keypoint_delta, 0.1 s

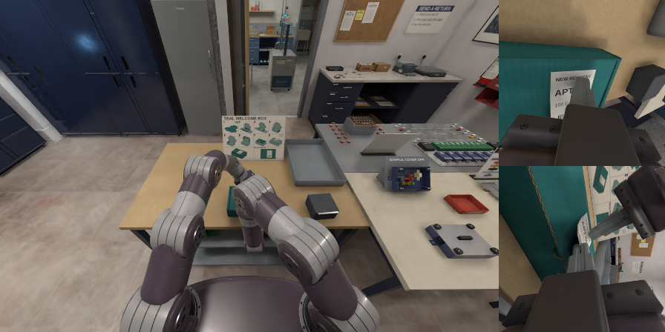R 20 697 453, 1 34 94, 0 -94 34, 0. L 26 696 544, 50 87 2, 87 -50 -1, 0. Base. Camera 1648, 0 69 72, 100 0 0

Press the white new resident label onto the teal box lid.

R500500499501495502501504499 L499509499501500501501500501
